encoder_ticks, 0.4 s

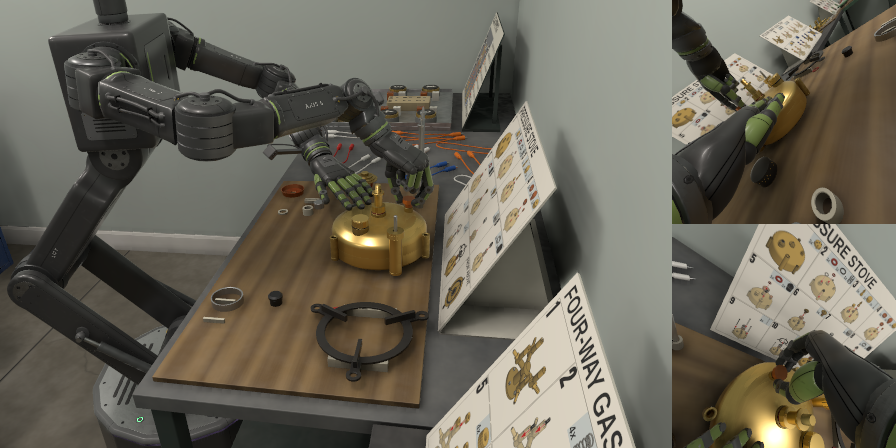R joints 82 43 -87 85 50 -71 69, 617 -267 112, 0 0 -100, 94 -35 0, 17, tips 13 30 124, 24 63 125, 5 61 124, -10 41 58, -21 40 52. L joints 64 12 -91 86 38 -26 31, 473 -170 30, 18 -34 -93, -42 83 -38, 30, tips 55 -104 74, 27 -144 96, 4 -154 101, -18 -145 97, -40 -123 85. Torso joints 381. Base. Camera 492 -1297 601, -2 89 -46, 100 -1 -5
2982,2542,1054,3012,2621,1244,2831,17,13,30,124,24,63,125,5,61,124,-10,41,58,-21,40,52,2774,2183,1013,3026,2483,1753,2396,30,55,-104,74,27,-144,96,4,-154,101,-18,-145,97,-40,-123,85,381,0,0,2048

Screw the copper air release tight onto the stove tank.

2979,2451,1067,2937,2578,1058,3066,2,21,54,114,22,51,121,5,53,121,-11,42,56,-22,42,51,2796,2167,980,3003,2538,1731,2384,16,55,-104,74,27,-143,97,6,-125,124,-18,-144,98,-40,-123,85,380,0,0,2048
